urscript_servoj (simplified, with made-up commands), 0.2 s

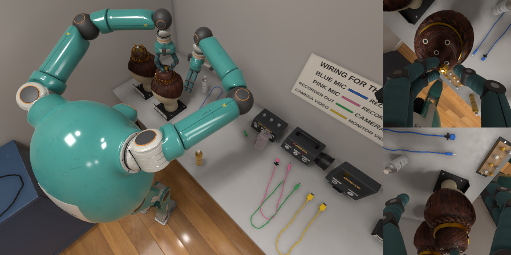R joints 88 57 -57 92 100 -93 -128, 496 -148 281, -1 20 -98, -100 -6 0, 122, tips 0 -70 145, 12 69 146, -12 70 146. L joints 117 29 -81 74 -73 96 2, 474 -18 328, 1 9 -100, 39 -92 -8, 21, tips 0 19 146, 12 -20 147, -12 -19 146. Torso joints 478. Base. Camera -142 -478 948, 48 27 -84, 44 -90 -4
right: servoj([1.5354, 0.9907, -0.9998, 1.6002, 1.7414, -1.6226, -2.2421])
right: rq_move(8)
right: set_thumb([0.000, -0.070, 0.145])
right: set_index([0.012, 0.069, 0.146])
right: set_middle([-0.012, 0.070, 0.146])
left: servoj([2.0383, 0.5130, -1.4065, 1.2904, -1.2660, 1.6735, 0.0331])
left: rq_move(212)
left: set_thumb([0.000, 0.019, 0.146])
left: set_index([0.012, -0.020, 0.147])
left: set_middle([-0.012, -0.019, 0.146])
set_torso([0.478])
set_base([0.000, 0.000, 0.0000])

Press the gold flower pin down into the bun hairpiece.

right: set_middle([-0.012, 0.070, 0.147])
left: servoj([2.0396, 0.5124, -1.4059, 1.2864, -1.2654, 1.6754, 0.0305])
left: rq_move(214)
left: set_index([0.012, -0.018, 0.147])
left: set_middle([-0.012, -0.018, 0.146])
set_base([0.000, 0.000, -0.0001])
